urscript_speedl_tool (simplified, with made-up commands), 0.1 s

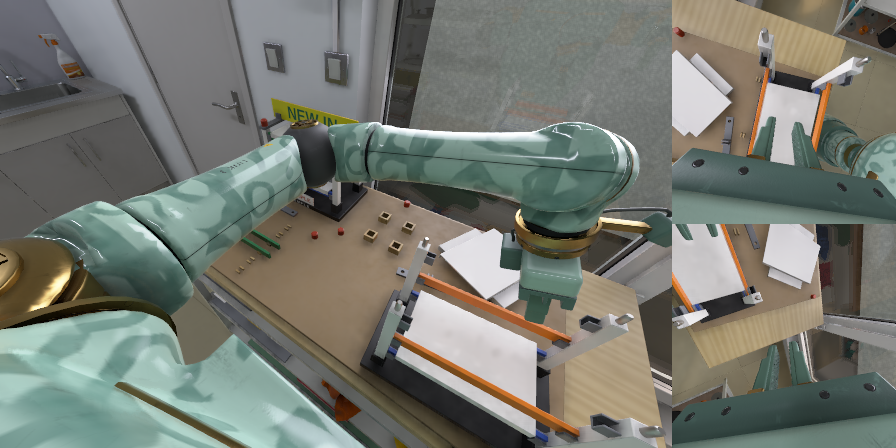R 453 216 99, 24 91 35, 50 -42 76, 16. L 279 324 165, 30 94 -17, -50 0 -86, 24. Base. Head 34 45. Camera 599, 0 71 71, 100 0 0

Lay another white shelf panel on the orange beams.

right: speedl(in_tool([0.001, -0.038, 0.071, 0.00, 0.00, 0.00]), a=5)
right: rq_move(219)
left: speedl(in_tool([-0.027, 0.005, 0.071, 0.00, 0.00, 0.00]), a=5)
left: rq_move(199)
set_base([0.000, 0.000, 0.00])
set_head([0.00, 0.00])
